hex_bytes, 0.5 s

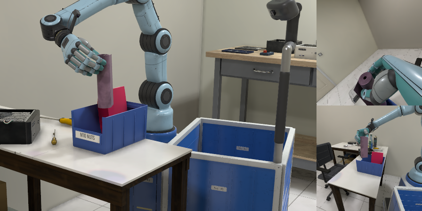R -183 215 1559, 85 51 -7, -8 -2 -100, 40, tips 18 27 148, 25 84 149, 4 85 150, -15 78 144, -33 80 130. Camera 520, 1 23 97, 100 -2 0

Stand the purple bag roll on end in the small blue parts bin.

61980093180C791814C86800800800800800800800800800800800800800800800
